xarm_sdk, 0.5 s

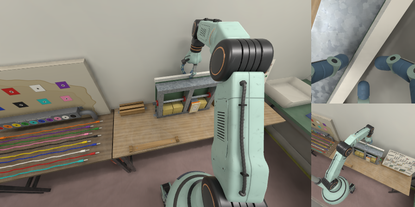R 595 -144 334, 0 1 -100, 100 -2 0, 40, tips 0 -31 147, 22 14 146, -23 14 146. Base. Head -12 50. Camera 45 194 759, 63 -13 -77, -21 -98 0
arm.set_servo_cartesian([595.3, -144.0, 334.2, -179.8, -0.3, 89.0])
arm.set_gripper_position(240)
arm.move_thumb(0.0, -30.7, 146.7)
arm.move_index(22.2, 13.5, 145.7)
arm.move_middle(-23.4, 14.3, 146.4)
base.move(0.0, 0.0, 0.0)
head.move(-11.9, 50.1)

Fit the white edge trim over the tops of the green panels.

arm.set_servo_cartesian([589.2, -144.3, 389.2, -179.8, -0.3, 89.0])
arm.set_gripper_position(276)
arm.move_thumb(0.0, -31.2, 146.4)
arm.move_index(26.8, 15.8, 146.2)
arm.move_middle(-27.0, 15.7, 146.8)
base.move(-0.1, 0.0, 0.0)
